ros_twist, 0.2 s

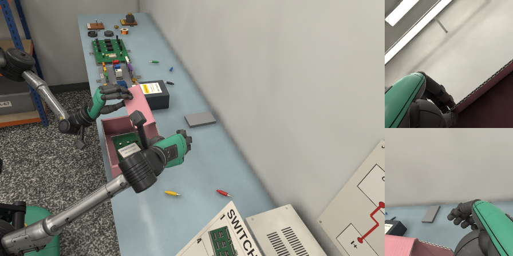R 647 -194 225, 1 84 -55, 100 -1 0, 81, tips 15 -1 124, 21 95 125, 4 95 125, -13 95 122, -27 94 107. L 599 29 204, 100 -2 3, 3 10 -99, 0, tips 15 -40 124, 21 -55 125, 4 -54 125, -12 -51 122, -27 -52 109. Base. Camera 475 -693 742, 34 66 -67, 92 -37 11

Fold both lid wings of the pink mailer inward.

right_twist: {linear: {x: -0.001, y: 0.000, z: 0.002}, angular: {x: 0.00, y: 0.00, z: 0.00}}
right_gripper: {position: 0.081}
right_thumb: {thumb_x: 0.000, thumb_y: 0.000, thumb_z: 0.000}
right_index: {index_x: 0.000, index_y: 0.000, index_z: 0.000}
right_middle: {middle_x: 0.000, middle_y: 0.000, middle_z: 0.000}
right_ring: {ring_x: 0.000, ring_y: 0.000, ring_z: 0.000}
right_little: {little_x: 0.000, little_y: 0.000, little_z: 0.000}
left_twist: {linear: {x: 0.000, y: 0.000, z: -0.003}, angular: {x: 0.00, y: 0.00, z: 0.00}}
left_gripper: {position: 0.000}
left_thumb: {thumb_x: 0.000, thumb_y: 0.000, thumb_z: 0.000}
left_index: {index_x: 0.000, index_y: 0.000, index_z: 0.000}
left_middle: {middle_x: 0.000, middle_y: 0.000, middle_z: 0.000}
left_ring: {ring_x: 0.000, ring_y: 0.000, ring_z: 0.000}
left_little: {little_x: 0.000, little_y: 0.000, little_z: 0.000}
cmd_vel: {linear: {x: 0.000, y: 0.000}, angular: {z: 0.00}}
